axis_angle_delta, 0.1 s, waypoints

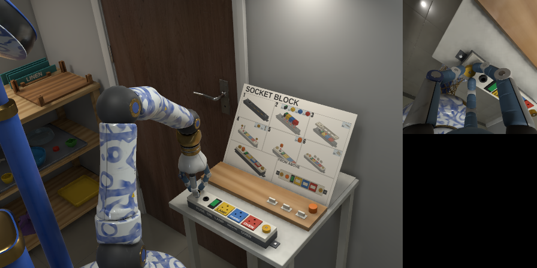R 396 240 62, 0 0 -100, 41 -91 0, 22, tips 0 -19 147, 19 3 146, -14 13 147. Base. Camera -102 -731 934, 41 75 -52, 84 -53 -10

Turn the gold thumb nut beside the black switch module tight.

position: 1.0 0.8 1.4; rotation: 0.00 0.00 1.00 6.7; gripper: 3.1; thumb: 0.0 -0.4 0.0; index: 0.1 0.5 0.0; middle: -0.4 0.0 0.0
base: 0.0 0.1 0.0
